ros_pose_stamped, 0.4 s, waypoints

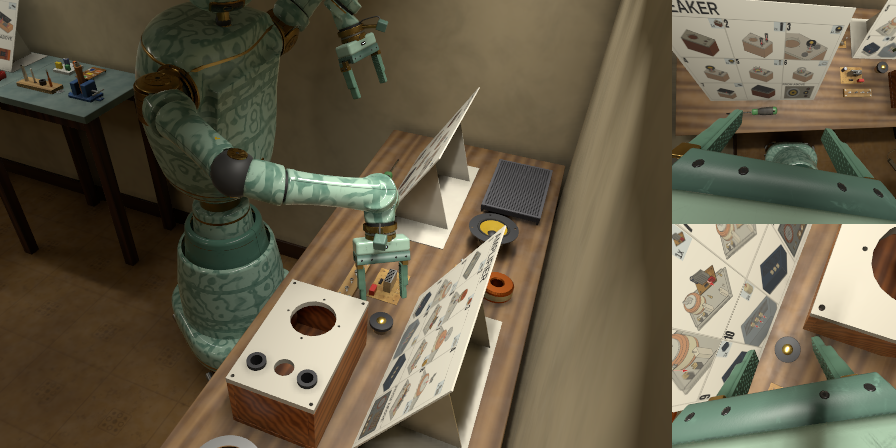R 668 -295 108, 26 -36 -89, -80 -60 1, 75. L 409 167 331, 42 -7 -90, -16 -99 0, 110. Base. Camera 972 -1092 963, -36 70 -62, 88 47 0
right_pose: {position: {x: 0.6680, y: -0.2947, z: 0.1081}, orientation: {x: 0.871, y: -0.434, z: 0.204, w: 0.107}}
right_gripper: {position: 0.0749}
left_pose: {position: {x: 0.4094, y: 0.1673, z: 0.3308}, orientation: {x: 0.972, y: -0.080, z: 0.220, w: 0.018}}
left_gripper: {position: 0.1100}
base: {forward: 0.0000, left: 0.0000, turn_left: 0.000}

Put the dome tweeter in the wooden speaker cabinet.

right_pose: {position: {x: 0.6671, y: -0.2954, z: 0.0540}, orientation: {x: 0.865, y: -0.445, z: 0.203, w: 0.107}}
left_pose: {position: {x: 0.4091, y: 0.1669, z: 0.3307}, orientation: {x: 0.972, y: -0.081, z: 0.220, w: 0.018}}
base: {forward: 0.0000, left: 0.0001, turn_left: 0.000}
